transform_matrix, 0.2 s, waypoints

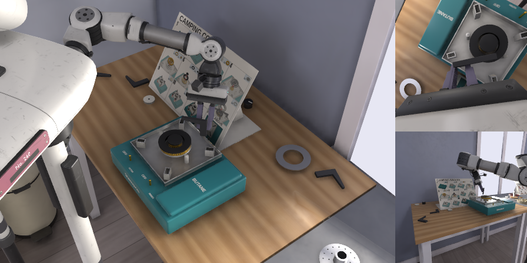R 561 -294 153, -43 -6 -90, -16 99 1, 19. Base. Camera -363 -657 1089, 66 28 -70, 38 -93 -1
matrix: -0.887 -0.164 -0.431 0.561 -0.153 0.986 -0.059 -0.294 0.435 0.014 -0.901 0.153; gripper: 0.019
base: 0.000 0.000 0.000

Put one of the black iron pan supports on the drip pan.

matrix: -0.852 -0.203 -0.483 0.543 -0.181 0.979 -0.093 -0.320 0.492 0.009 -0.870 0.146; gripper: 0.000
